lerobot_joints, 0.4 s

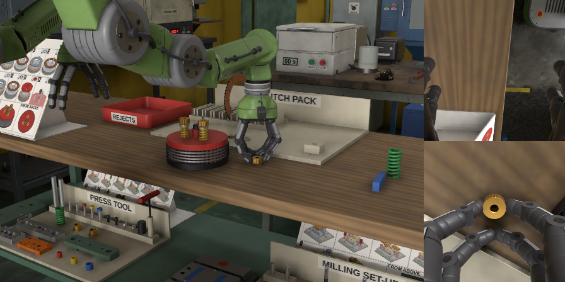R joints 1 25 32 38 141 116 12, 619 -204 915, 0 0 -100, -62 79 0, 20, tips 18 -18 146, 18 18 146, -18 6 143, -18 -6 143. L joints 3 -26 86 56 67 -156 64, 463 219 1038, 0 -1 -100, -100 -1 0, 126, tips 18 74 147, 18 -74 147, -18 -74 147, -18 74 147. Torso joints 808. Base. Camera -451 -799 1302, 80 54 -28, 56 -83 -2
{"right_j1.pos": 0.8, "right_j2.pos": 24.5, "right_j3.pos": 32.0, "right_j4.pos": 38.2, "right_j5.pos": 141.3, "right_j6.pos": 116.4, "right_j7.pos": 12.3, "right_grip.pos": 16, "right_thumb_x.pos": 18.4, "right_thumb_y.pos": -17.5, "right_thumb_z.pos": 146.4, "right_index_x.pos": 18.4, "right_index_y.pos": 18.3, "right_index_z.pos": 146.4, "right_middle_x.pos": -18.4, "right_middle_y.pos": 6.1, "right_middle_z.pos": 142.6, "right_ring_x.pos": -18.4, "right_ring_y.pos": -6.0, "right_ring_z.pos": 142.6, "left_j1.pos": 3.5, "left_j2.pos": -25.9, "left_j3.pos": 85.8, "left_j4.pos": 56.0, "left_j5.pos": 67.1, "left_j6.pos": -155.7, "left_j7.pos": 63.9, "left_grip.pos": 100, "left_thumb_x.pos": 18.4, "left_thumb_y.pos": 74.0, "left_thumb_z.pos": 146.6, "left_index_x.pos": 18.4, "left_index_y.pos": -74.1, "left_index_z.pos": 146.5, "left_middle_x.pos": -18.4, "left_middle_y.pos": -74.1, "left_middle_z.pos": 146.5, "left_ring_x.pos": -18.4, "left_ring_y.pos": 74.1, "left_ring_z.pos": 146.5, "t1.pos": 807.6, "forward.pos": 0.0, "left.pos": 0.0, "turn_left.pos": 0.0}

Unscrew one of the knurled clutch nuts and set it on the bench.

{"right_j1.pos": 0.8, "right_j2.pos": 24.5, "right_j3.pos": 32.0, "right_j4.pos": 38.2, "right_j5.pos": 141.3, "right_j6.pos": 116.4, "right_j7.pos": 12.3, "right_grip.pos": 20, "right_thumb_x.pos": 18.4, "right_thumb_y.pos": -20.6, "right_thumb_z.pos": 146.8, "right_index_x.pos": 18.4, "right_index_y.pos": 21.2, "right_index_z.pos": 146.7, "right_middle_x.pos": -18.4, "right_middle_y.pos": 10.2, "right_middle_z.pos": 142.7, "right_ring_x.pos": -18.4, "right_ring_y.pos": -10.2, "right_ring_z.pos": 142.8, "left_j1.pos": 3.5, "left_j2.pos": -25.9, "left_j3.pos": 85.8, "left_j4.pos": 56.0, "left_j5.pos": 67.0, "left_j6.pos": -155.7, "left_j7.pos": 63.9, "left_grip.pos": 100, "left_thumb_x.pos": 18.4, "left_thumb_y.pos": 74.0, "left_thumb_z.pos": 146.6, "left_index_x.pos": 18.4, "left_index_y.pos": -74.1, "left_index_z.pos": 146.5, "left_middle_x.pos": -18.4, "left_middle_y.pos": -74.1, "left_middle_z.pos": 146.5, "left_ring_x.pos": -18.4, "left_ring_y.pos": 74.1, "left_ring_z.pos": 146.5, "t1.pos": 807.6, "forward.pos": 0.1, "left.pos": 0.0, "turn_left.pos": 0.0}
